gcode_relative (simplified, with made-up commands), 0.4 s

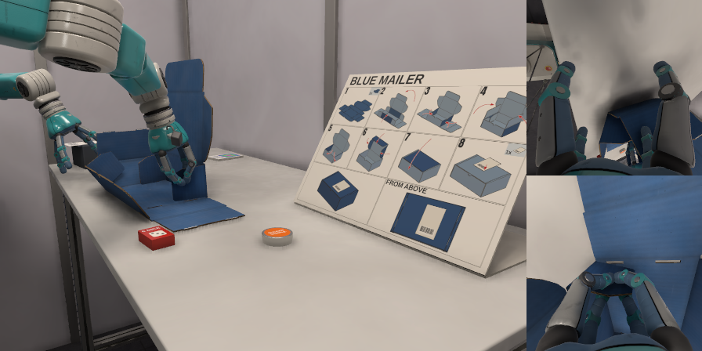R 552 -87 50, 30 -1 -95, -62 76 -20, 1, tips 0 -7 121, 7 0 122, 0 7 124, -7 0 121. L 401 240 68, 40 -23 -89, 62 78 8, 126, tips 0 73 123, 72 0 123, 0 -72 123, -72 0 123. Base. Camera 247 -930 244, 50 84 -21, 85 -52 -2

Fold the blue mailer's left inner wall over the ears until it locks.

T1 G91 G1 X0.0 Y0.0 Z0.0 A0.0 B0.0 C0.0 S0.0
T2 G91 G1 X4.2 Y-44.7 Z10.1 A2.8 B-6.8 C2.3 S126.1
